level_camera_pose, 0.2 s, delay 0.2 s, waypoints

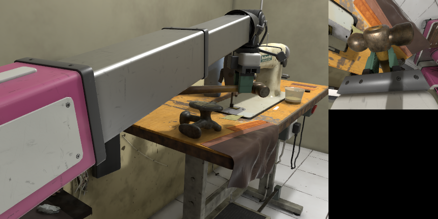R 236 190 860, 0 100 0, 14 0 -99, 25. Camera 319, 1 29 96, 100 -2 0
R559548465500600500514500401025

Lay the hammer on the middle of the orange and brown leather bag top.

R566547458501600501544500410000
